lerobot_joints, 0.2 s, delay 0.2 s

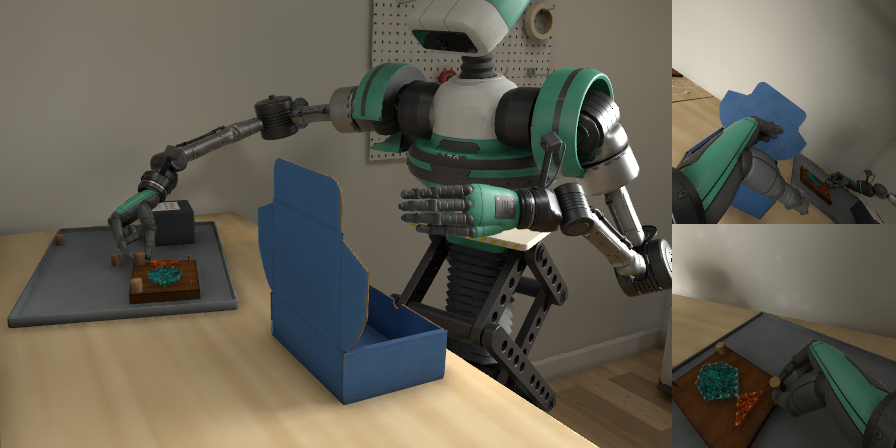R joints 54 80 -59 88 101 -31 27, 574 -412 45, 18 54 -82, 95 -32 0, 7, tips 15 31 124, 16 60 125, 6 45 63, -10 43 56, -22 41 51. L joints -13 22 15 143 80 -43 34, 407 124 211, 20 -97 -15, -96 -16 -22, 96, tips 15 12 123, 21 -106 124, 4 -106 125, -13 -107 122, -28 -104 102. Torso joints 231. Base. Camera 1221 654 430, -73 -63 -26, -66 75 1
{"right_j1.pos": 54.4, "right_j2.pos": 80.3, "right_j3.pos": -58.6, "right_j4.pos": 88.4, "right_j5.pos": 100.6, "right_j6.pos": -31.0, "right_j7.pos": 26.6, "right_grip.pos": 7, "right_thumb_x.pos": 15.0, "right_thumb_y.pos": 30.6, "right_thumb_z.pos": 124.4, "right_index_x.pos": 15.8, "right_index_y.pos": 59.6, "right_index_z.pos": 125.3, "right_middle_x.pos": 6.2, "right_middle_y.pos": 45.4, "right_middle_z.pos": 62.5, "right_ring_x.pos": -10.1, "right_ring_y.pos": 42.6, "right_ring_z.pos": 56.1, "right_little_x.pos": -21.7, "right_little_y.pos": 41.5, "right_little_z.pos": 51.2, "left_j1.pos": -12.6, "left_j2.pos": 22.4, "left_j3.pos": 14.6, "left_j4.pos": 142.8, "left_j5.pos": 80.4, "left_j6.pos": -43.4, "left_j7.pos": 34.5, "left_grip.pos": 100, "left_thumb_x.pos": 15.0, "left_thumb_y.pos": 11.9, "left_thumb_z.pos": 123.1, "left_index_x.pos": 21.1, "left_index_y.pos": -105.6, "left_index_z.pos": 124.2, "left_middle_x.pos": 4.0, "left_middle_y.pos": -106.2, "left_middle_z.pos": 125.3, "left_ring_x.pos": -12.6, "left_ring_y.pos": -106.9, "left_ring_z.pos": 121.5, "left_little_x.pos": -28.1, "left_little_y.pos": -104.4, "left_little_z.pos": 102.2, "t1.pos": 231.0, "forward.pos": 0.0, "left.pos": 0.0, "turn_left.pos": 0.0}

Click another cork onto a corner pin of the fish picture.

{"right_j1.pos": 54.9, "right_j2.pos": 83.4, "right_j3.pos": -57.9, "right_j4.pos": 92.8, "right_j5.pos": 99.2, "right_j6.pos": -31.7, "right_j7.pos": 30.3, "right_grip.pos": 16, "right_thumb_x.pos": 14.9, "right_thumb_y.pos": 25.8, "right_thumb_z.pos": 124.3, "right_index_x.pos": 14.8, "right_index_y.pos": 67.6, "right_index_z.pos": 125.3, "right_middle_x.pos": 6.2, "right_middle_y.pos": 43.8, "right_middle_z.pos": 70.3, "right_ring_x.pos": -10.1, "right_ring_y.pos": 39.5, "right_ring_z.pos": 60.8, "right_little_x.pos": -21.7, "right_little_y.pos": 39.5, "right_little_z.pos": 56.2, "left_j1.pos": -12.6, "left_j2.pos": 22.4, "left_j3.pos": 14.6, "left_j4.pos": 142.8, "left_j5.pos": 80.4, "left_j6.pos": -43.3, "left_j7.pos": 34.5, "left_grip.pos": 100, "left_thumb_x.pos": 15.0, "left_thumb_y.pos": 11.9, "left_thumb_z.pos": 123.1, "left_index_x.pos": 21.1, "left_index_y.pos": -105.6, "left_index_z.pos": 124.2, "left_middle_x.pos": 4.0, "left_middle_y.pos": -106.2, "left_middle_z.pos": 125.3, "left_ring_x.pos": -12.6, "left_ring_y.pos": -106.9, "left_ring_z.pos": 121.5, "left_little_x.pos": -28.1, "left_little_y.pos": -104.4, "left_little_z.pos": 102.2, "t1.pos": 231.1, "forward.pos": -0.1, "left.pos": 0.0, "turn_left.pos": 0.0}
